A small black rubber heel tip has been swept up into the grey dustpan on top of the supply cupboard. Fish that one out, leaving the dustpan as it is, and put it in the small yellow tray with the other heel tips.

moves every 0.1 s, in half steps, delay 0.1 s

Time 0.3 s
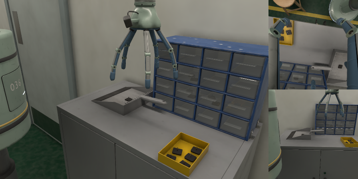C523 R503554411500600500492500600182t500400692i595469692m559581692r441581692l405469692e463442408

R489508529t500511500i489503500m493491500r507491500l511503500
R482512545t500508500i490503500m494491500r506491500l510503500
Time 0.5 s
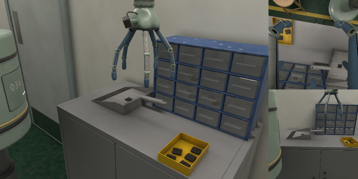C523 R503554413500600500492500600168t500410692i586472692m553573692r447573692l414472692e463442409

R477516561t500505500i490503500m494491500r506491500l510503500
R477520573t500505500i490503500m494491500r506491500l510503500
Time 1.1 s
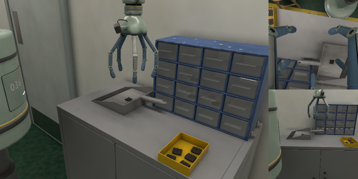C523 R494561435500600499492501600131t500423692i567478692m541556692r459556692l434478692e461443425

R483532583t500509500i489503500m493491500r507491500l511503500
R485532582t500509500i489504500m493491500r507491500l511504500
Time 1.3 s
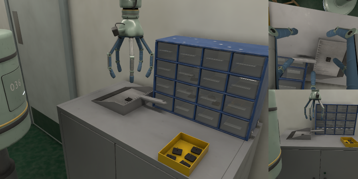C523 R492565444500600499492501600118t500429692i560481692m537550692r463550692l441481692e461445432

R486532581t500509500i489504500m493491500r507491500l511504500
R488536580t500509500i489504500m493490500r507490500l511504500
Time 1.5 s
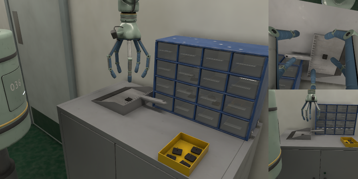C523 R491568453500600499492501600104t500435692i553483692m532544692r468544692l448483692e460448440

R491538581t500510500i489504500m493490500r507490500l511504500
R495540581t500509500i488504500m493490500r507490500l512504500
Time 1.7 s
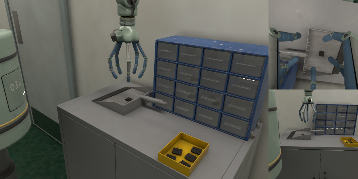C523 R489572462500600499492501600090t500442692i545485692m528538692r472538692l455485692e460452447

R501538575t500512500i488504500m493490500r507490500l512504500
R506538570t500512500i488504500m493490500r507490500l512504500
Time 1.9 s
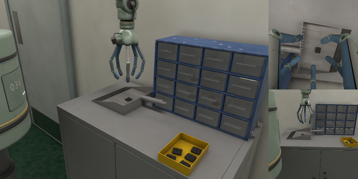C523 R489576470500600499492501600075t500448692i538488692m523532692r477532692l462488692e460456454

R508532558t500512500i488504500m492490500r508490500l512504500
R512528546t500513500i488504500m492490500r508490500l512504500
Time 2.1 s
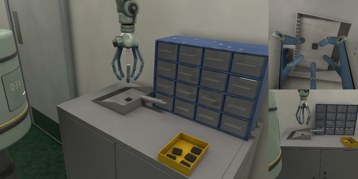C523 R489579476499600499492501600062t500455692i532490692m520527692r480527692l468490692e460461459

R512520533t500513500i488504500m492489500r508489500l512504500
R508512523t500513500i494502500m496495500r504495500l506502500
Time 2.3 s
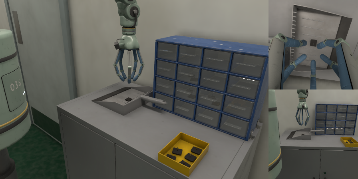C523 R490583481499600499492501600046t500463692i524492692m515520692r485520692l476492692e461465463

R502508512t500513500i494502500m497495500r503495500l506502500
Rt500513500
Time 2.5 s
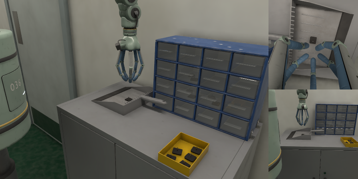C523 R492584484500600500492500600029t500474692i518494692m511515692r489515692l482494692e461468464

Rt500507497i487504495m492489495r508489495l513504495
Rt500502499i499500499m499499499r501499499l501500499
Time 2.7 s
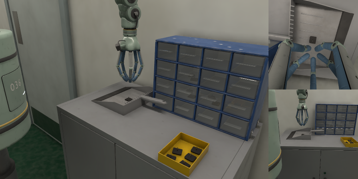C523 R492585484500600500492500600020t500483692i515495692m509512692r491512692l486495692e461468465

Rt500501501i502499501
R499508498l495498502
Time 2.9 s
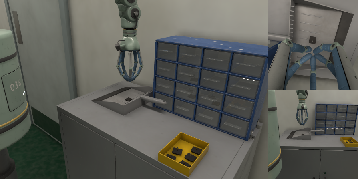C523 R491584484500600500492500600014t500483690i511496690m507509690r493509690l489496690e461468465

R498520492t500501500
R496538489
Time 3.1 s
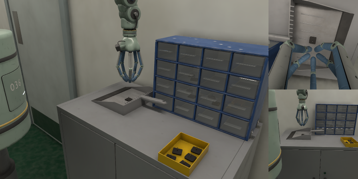C523 R491586484500600500492500600017t500485692i514495692m508512691r492512691l486495691e461468465

R495554487
R497562490
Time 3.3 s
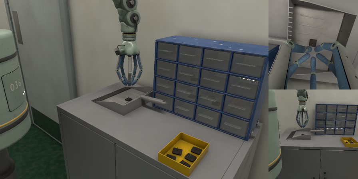C523 R491589483500600500492500600017t500485691i514495692m509512691r491512691l486495691e462471464

R498558492
R498550497
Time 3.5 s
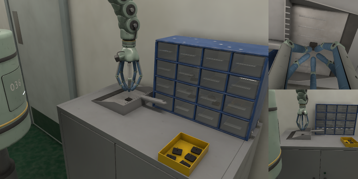C523 R490597481500600500492500600017t500484691i514495692m509512691r491512691l486495691e463476464

R499540498
R500528500
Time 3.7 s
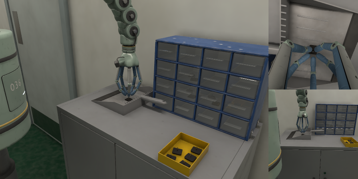C523 R490602481499600500492500600017t500484691i514495692m509512691r491512691l486495691e464481464

R499520498
R499512498
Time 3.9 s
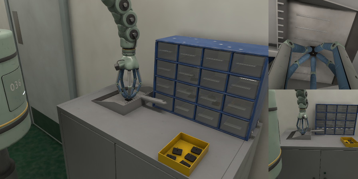C523 R490605481500600500492500600017t500484691i514495692m509512691r491512691l486495691e464484465

hold
hold
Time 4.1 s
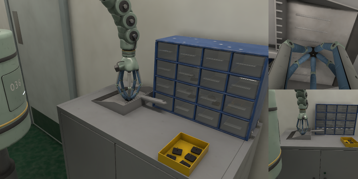C523 R490606481500600500492500600017t500484691i514495692m509512691r491512691l486495691e464485465

Ri499500500
Rt500504501i495502500m498497501r502497501l504501501
hold
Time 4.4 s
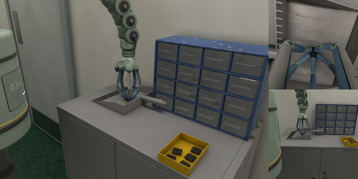C523 R490606481500600500492500600017t500485691i514496692m509512691r491512691l486495691e464485465

Rt500505500i495502500m497496500r503496500l505502500
Rt500506500i495502500m497495500r503495500l506502500
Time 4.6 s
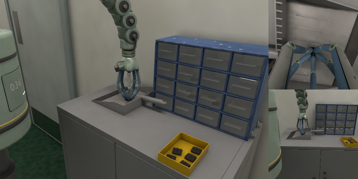C523 R490606481500600500492500600011t500488692i510497692m507509692r493509692l489496692e464485465

Rt500506500i495502500m497495500r503495500l506502500
Rt500506500i494502500m497495500r503495500l506502500
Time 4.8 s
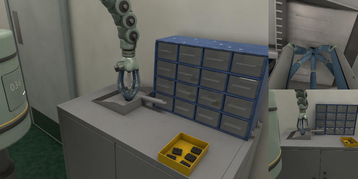C523 R490606481500600500492500600006t500491692i508497692m506508692r495507692l492497692e464485465

Rt500504498i496501498m497496498r503496498l505502498
Rt500508497i490503496m494492496r506492496l510503496
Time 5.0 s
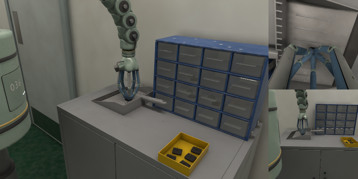C523 R490606481500600500492500600005t500492693i507498693m505507693r495507693l492497693e464485465

R500496500t500509497m494491496l511503496
R500488500i490503496l510503496
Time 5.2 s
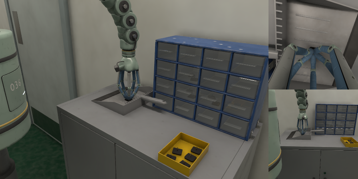C523 R490606481500600500492500600000t500494692i506498692m504505692r497505692l495498692e464485465

R500474500t500508497i488504495m493490495r507490495l512504495
R500460500t500512494i481506491m489484491r511485491l518506491
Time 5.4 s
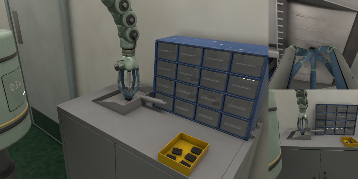C523 R490604481500600500492500600000t500495692i506498692m504505692r497505692l495498692e464484465

R501446502t500514493i479507490m487483490r513483490l520507490
R502436503i480507490
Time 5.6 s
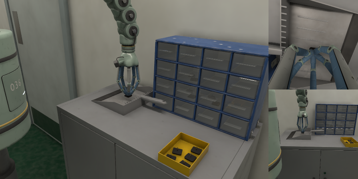C523 R490599481500600500492500600000t500495692i505498692m503505692r497504691l495498692e463480464

R501444502r512484491
R502460499m488484490l519507490
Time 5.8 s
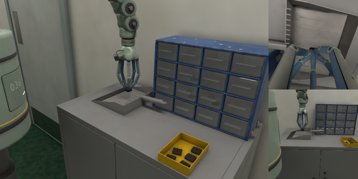C523 R490593481500600500492500600000t500495692i505498692m503505692r497504691l496499692e462474464

R502476499
hold
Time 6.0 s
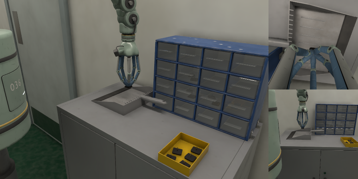C523 R490589481501600500492500600000t500496692i505498692m503505692r497504691l496499692e461470463

hold
hold
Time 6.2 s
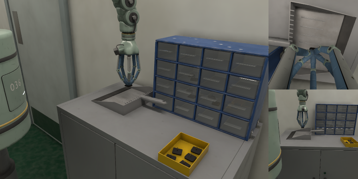C523 R490588481500600500492500600000t500496692i505498692m503505692r497504691l496499692e461469463

hold
R501492490t500513494i481508490r512485491l519508490
R504484475i481508490m487484490r512485491l519508490
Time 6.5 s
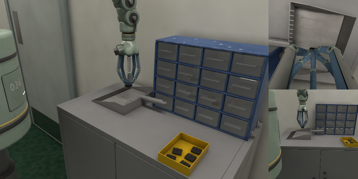C523 R490588481500600500492500600000t500496692i505498692m503505692r497504691l496499692e461470463

R510476448i481508490r512485491l519508490
R514472428502500499500i481508490r512485491l519508490
